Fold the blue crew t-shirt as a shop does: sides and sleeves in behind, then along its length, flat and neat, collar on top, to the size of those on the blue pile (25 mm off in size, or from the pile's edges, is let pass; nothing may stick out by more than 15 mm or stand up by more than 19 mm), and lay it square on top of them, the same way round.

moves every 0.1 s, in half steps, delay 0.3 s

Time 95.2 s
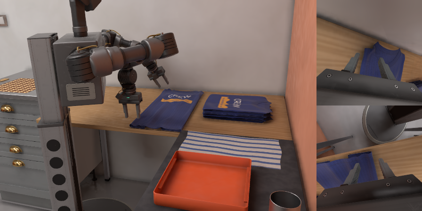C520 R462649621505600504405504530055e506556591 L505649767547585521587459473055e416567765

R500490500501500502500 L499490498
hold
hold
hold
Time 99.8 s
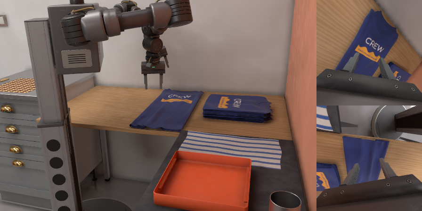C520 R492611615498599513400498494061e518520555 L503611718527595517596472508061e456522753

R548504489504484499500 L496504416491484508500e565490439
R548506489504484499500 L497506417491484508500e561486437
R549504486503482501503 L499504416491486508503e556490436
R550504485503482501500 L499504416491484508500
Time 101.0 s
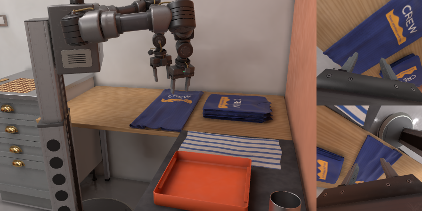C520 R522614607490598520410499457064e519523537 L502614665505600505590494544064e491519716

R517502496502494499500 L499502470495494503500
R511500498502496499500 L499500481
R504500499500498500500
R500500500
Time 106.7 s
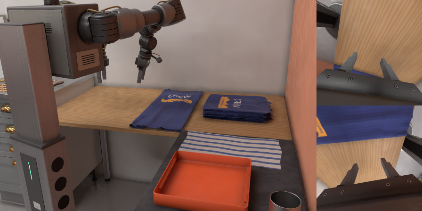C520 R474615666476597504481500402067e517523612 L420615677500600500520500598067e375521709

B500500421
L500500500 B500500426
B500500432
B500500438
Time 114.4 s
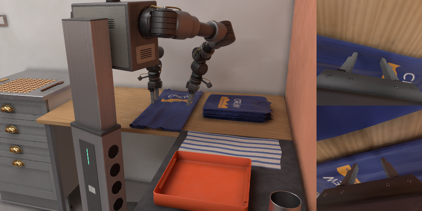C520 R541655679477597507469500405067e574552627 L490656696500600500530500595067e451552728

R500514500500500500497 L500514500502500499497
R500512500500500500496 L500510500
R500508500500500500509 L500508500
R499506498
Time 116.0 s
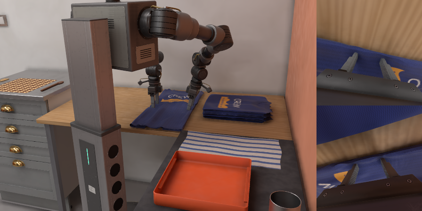C520 R540661679477597508469500405065e573556627 L490661695500600500531500595064e451556726

hold
hold
hold
R500504500498500501492 L500504500500500500492
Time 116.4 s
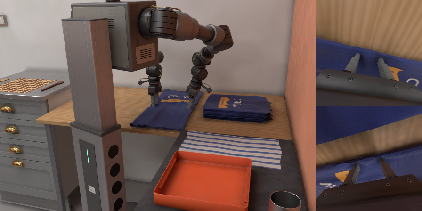C520 R540661679477597508469501405055e573556627 L490661695500600500531500595052e451556726

hold
hold
hold
R502504499500500500495 L498504501498500501495
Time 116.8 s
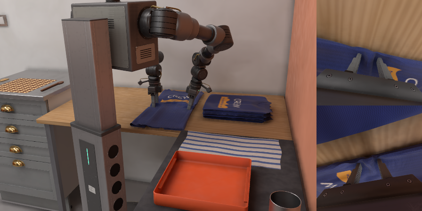C520 R540661679477597508469500405044e573556627 L490661695500600500531500595045e451556726

hold
L498504501500500500500
R500504500
R500504500499500498493 L498504501500500500493
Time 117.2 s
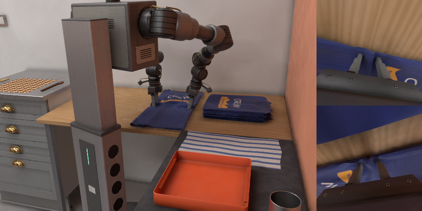C520 R540661679477597508469500405040e573556627 L490661695500600500531500595040e451556726

hold
R500504500500500500500
hold
R502504499500500500494 L500504500500500500494
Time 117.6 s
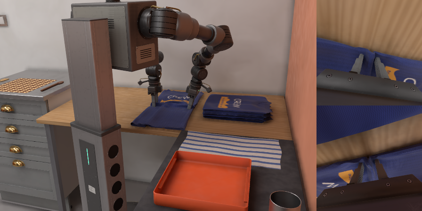C520 R540661679477597507469500405033e573556627 L490661695500600500531500595033e451556727

hold
R500504500
hold
R500504500500500500493 L500504500500500500493
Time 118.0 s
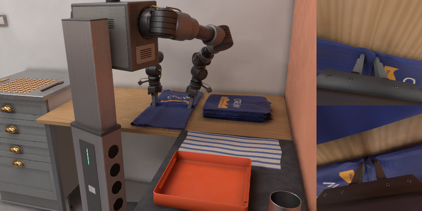C520 R540660679477597508469500405028e573556627 L490661695501600500531500595028e451556727

hold
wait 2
R500504500498500501493 L498504501498500501493
hold
R500504500500500500500
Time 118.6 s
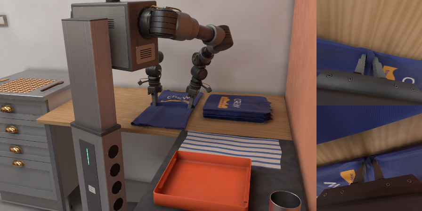C520 R540660679477597508469500405021e573556627 L490661695501600500531499595022e451556727

hold
R502504499500500500492 L501504502501500502492
R502504499500500500492 L501504502501500502492
hold
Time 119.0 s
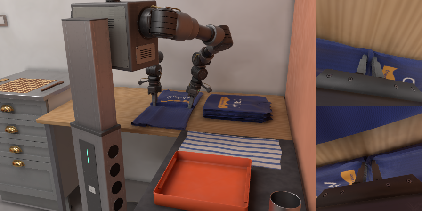C520 R540660679477597508469500405015e573556627 L490661695500600500531500595016e451556727

hold
hold
hold
hold
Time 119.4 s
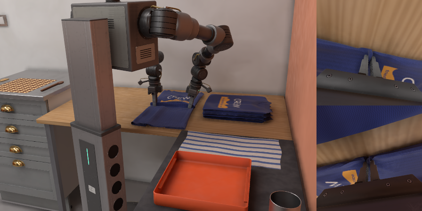C520 R540660679477597508469500405007e573556627 L490661695500600500531500595008e452556726

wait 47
R501498502 L499500503
R501492502 L500492504502498499500
R502484503 L501484506
R503476505502500499500 L502476508502500499500
R503470510 L503472510502500499500
R504468511503500498500 L504468511503500498500
R507464519506500499500 L506464518506500499500
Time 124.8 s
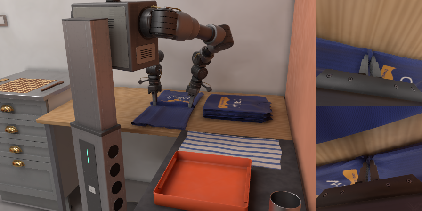C520 R541659679477597508469500405007e574554627 L490659696500600501530499595008e451554727

R510462524506500499500e505470504 L505462525506500499500
R511460531506500499500e501468509 L508460530506500499500
R510460533508500498500 L509460534508500498500
R511458535508500498500 L511460538508500498500e498458508
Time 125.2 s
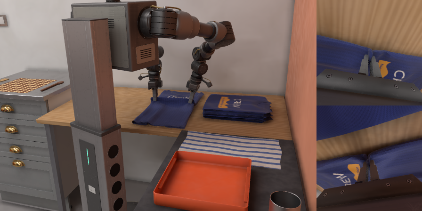C520 R541652682478597510469503405007e575550627 L491653698501600503531497595008e451550728

R514458536508500498500 L511458538508500498500
R513458537508500498500 L511458535508500498500
R511460535508500498500 L511460535508500498500
R511460535507500496500 L511460535508500498500
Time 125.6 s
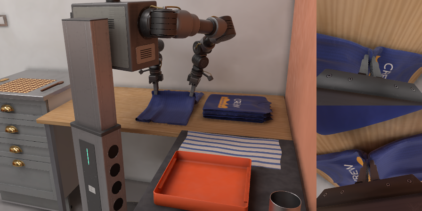C520 R544644689479597515469509405007e576544628 L493644705503600508531491595008e450542730

R511460535507502496500 L511460535508500498500
R511460538508500498500 L513460537508500498500
R511460538508500498500 L511460538508500498500
R513460537508500498500 L511460538508500498500
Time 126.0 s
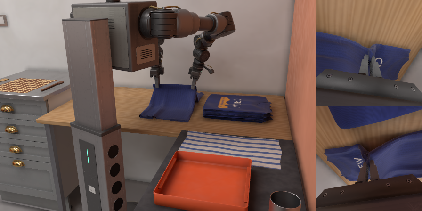C520 R547635696481596520470514406007e575539629 L495636713504599514530486594008e449535731

R511460535508500498500 L511460535508500498500
R511460535508500498500 L510460533508500498500
R511458535508500498500e492472510 L510458533508500498500e499466498
R510458533508500498500 L511458535508500498500e499466498
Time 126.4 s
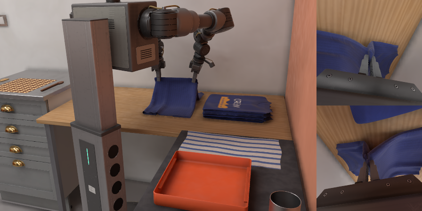C520 R549626705483595526470520407007e573534631 L498627722506598520530479593007e447527732

R510456533510500497500 L511458535508500498500e495466499
R512458532508500498500 L510458533508500498500
R513458534508500498500 L510458533508500498500
R513454537508500498500 L511454535508500498500
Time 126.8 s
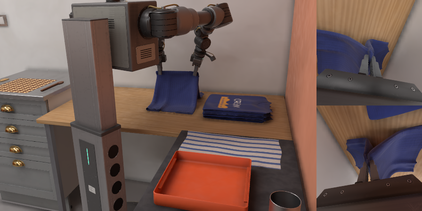C520 R551618711484594531470525408007e572529633 L500619728508597524530474592007e447522732

R510456536507500496500 L510456536508500498500
R509454532507500496500 L509456532508500498500
R509454527508500498500 L509454527508500498500
R509452523510502497500 L509452523508500498500
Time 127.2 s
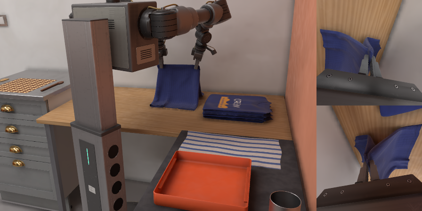C520 R554610718486592536471531410007e570525634 L503610735509595529529469590007e445516732

R507452519508502498500 L507450519508500498500
R504450514508500498500 L504450514508500498500
R503446512508498498500 L503448512508500498500e495462491
R502446508508500498500 L502446508508500498500e496458489
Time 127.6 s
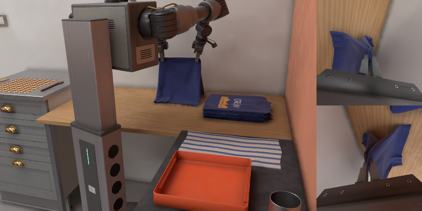C520 R556600725488590541471536411007e568521636 L505600741511593535529464589007e444510731

R504444507508500498500 L504444507508500498500e500452484
R503444505506500499500 L502444503508500498500e496446481
R502442503506500499500 L502444503506500499500e494450482
R500444500505500497500 L499444503506500499500e491458485
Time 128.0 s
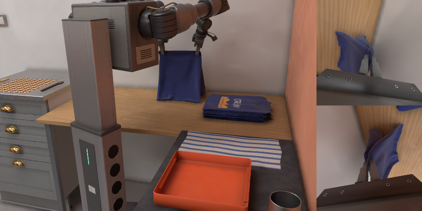C520 R556589728489588546472542414007e569515634 L505590744513591539528459587007e443503730

R500444500505500497500 L498444501506500499500e491462485
R498448501504500500500 L499446498e493456481
R500450500504500500500 L499450498503500498500e494454478
R501456497503500498500 L502456499503500498500e495460480
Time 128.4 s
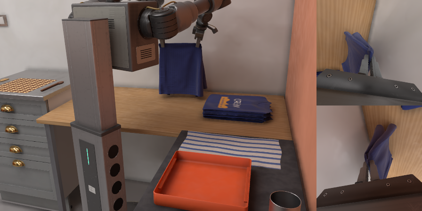C520 R557578728491586550473546415007e569509632 L506578745514589544528454584007e442493726

R501460497503500498500 L500462500
R500468500 L500466500503500501500
R499472503 L498472501
R498478501502500499500 L500478500502500499500
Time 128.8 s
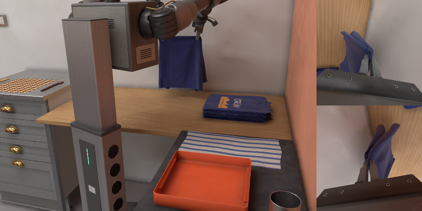C520 R557567728492585552473548417007e569503630 L506568745515587546527451583007e440484722

R500484500 L500484500
hold
hold
hold
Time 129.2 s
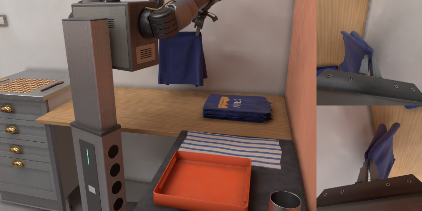C520 R557561728492584553473550417007e568499629 L506562745515587547527450582007e439480720

hold
R499498498
L499498498
hold
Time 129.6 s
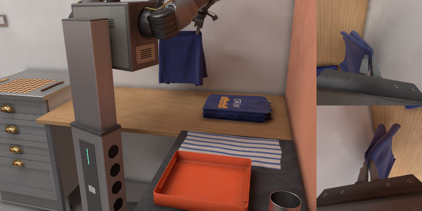C520 R557561728492584553473550418007e568499629 L506561745515587547527450582007e439480720

hold
hold
hold
hold
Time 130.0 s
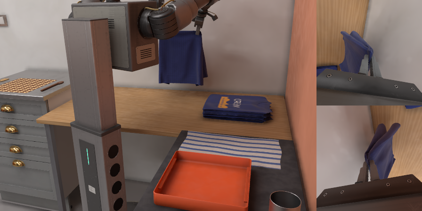C520 R557560728492584553473550418007e568499629 L506561745515587547527450582007e439480720

hold
hold
hold
hold
hold
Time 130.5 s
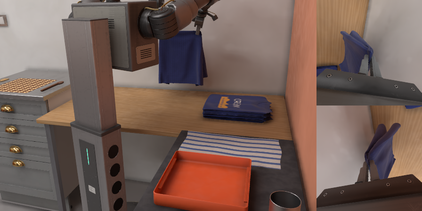C520 R557560728492584553473550418007e568499629 L506561745515587547527450582007e439480720

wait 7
B500500498
B500500491
B500500479
R503500498 B500500465
L505498497 B500500453
R506500494 L507498496 B500500443
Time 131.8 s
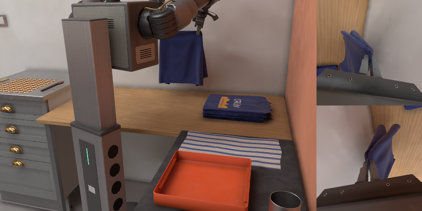C520 R559560727493584553472550418007e569499628 L508561744516587547528450582007e440480720

R505498494 B500500435
L502498496 B500500428
B500500424
B500500422
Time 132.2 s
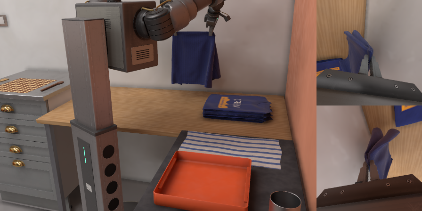C520 R577561709501584554461550423007e572499612 L529561733523587544540450577007e456480720

B500500421
B500500422
R498498499500502500500 B500500426
B500500432
